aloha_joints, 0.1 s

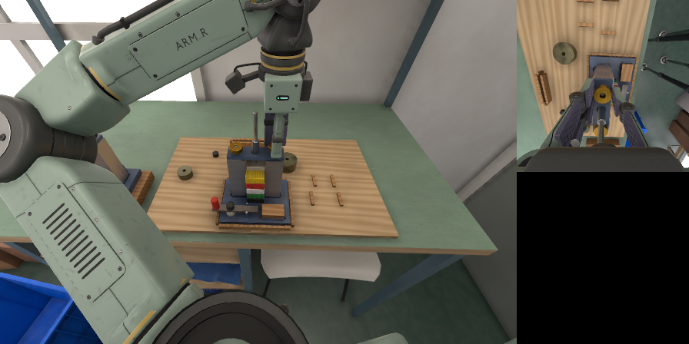R joints -37 110 56 114 -124 -110 17, 540 -157 182, 1 0 -100, -96 29 -1, 26. Torso joints 605. Base. Head -17 47. Camera 233 -24 454, 65 -20 -73, -30 -95 0
[-0.645, 1.923, 0.972, 1.994, -2.165, -1.916, 0.297, 0.22, 0.605, 0.000, 0.000, 0.000, -0.303, 0.816]

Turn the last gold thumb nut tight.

[-0.639, 1.918, 0.969, 1.991, -2.162, -1.923, 0.784, 0.19, 0.604, 0.000, 0.000, 0.000, -0.303, 0.816]
